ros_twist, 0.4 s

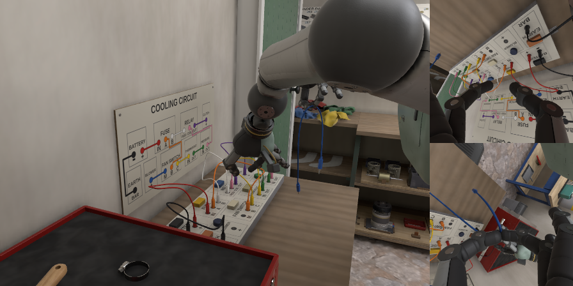R 342 -138 361, -19 65 -74, -50 58 64, 0, tips 0 -9 128, 23 78 145, 0 6 131, -23 78 145. L 493 70 236, 27 -48 -83, 79 61 -9, 24, tips 0 22 144, 23 -103 129, 0 -20 146, -23 -102 129. Base. Camera 337 843 544, 27 -92 -29, -96 -29 1

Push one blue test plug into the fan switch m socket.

right_twist: {linear: {x: 0.114, y: 0.064, z: 0.089}, angular: {x: 0.33, y: 0.27, z: -0.51}}
right_gripper: {position: 0.000}
right_thumb: {thumb_x: 0.000, thumb_y: 0.000, thumb_z: 0.000}
right_index: {index_x: 0.000, index_y: 0.000, index_z: 0.000}
right_middle: {middle_x: 0.000, middle_y: 0.000, middle_z: 0.000}
right_ring: {ring_x: 0.000, ring_y: 0.000, ring_z: 0.000}
left_twist: {linear: {x: 0.000, y: 0.000, z: 0.000}, angular: {x: 0.00, y: 0.00, z: 0.00}}
left_gripper: {position: 0.025}
left_thumb: {thumb_x: 0.000, thumb_y: 0.000, thumb_z: 0.000}
left_index: {index_x: 0.000, index_y: 0.000, index_z: 0.000}
left_middle: {middle_x: 0.000, middle_y: 0.000, middle_z: 0.000}
left_ring: {ring_x: 0.000, ring_y: 0.000, ring_z: 0.000}
cmd_vel: {linear: {x: 0.000, y: 0.000}, angular: {z: 0.000}}
